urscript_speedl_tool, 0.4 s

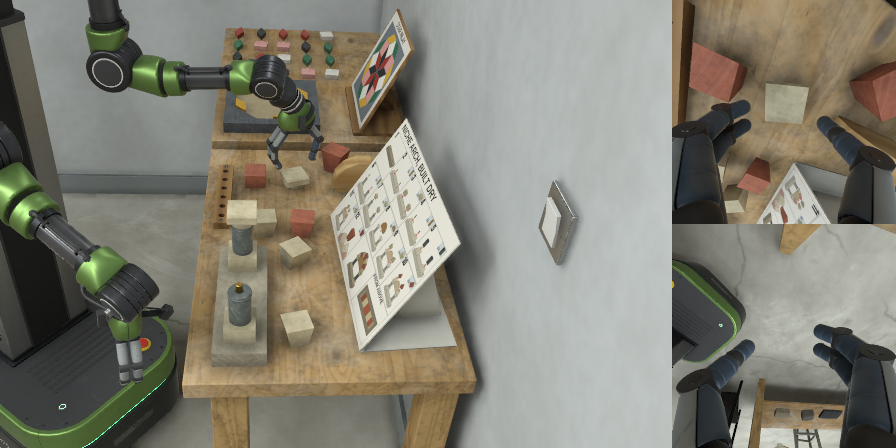R -324 1037 864, -6 99 -9, 38 -6 -92, 65, tips 0 -42 145, 12 40 146, -12 40 146. L -39 930 1427, -1 100 0, 92 1 40, 73, tips 0 46 145, 12 -44 146, -12 -44 146. Base. Camera 1772, 4 62 78, 100 -7 0

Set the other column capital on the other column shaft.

speedl(in_tool([0.000, 0.000, 0.000, 0.00, 0.00, 0.00]), a=5) # right
rq_move(123) # right
set_thumb([0.000, 0.000, 0.000]) # right
set_index([0.000, 0.000, 0.000]) # right
set_middle([0.000, 0.000, 0.000]) # right
speedl(in_tool([0.000, -0.001, 0.000, 0.00, 0.00, 0.00]), a=5) # left
rq_move(107) # left
set_thumb([0.000, 0.000, 0.000]) # left
set_index([0.000, 0.000, 0.000]) # left
set_middle([0.000, 0.000, 0.000]) # left
set_base([0.000, 0.000, 0.000])
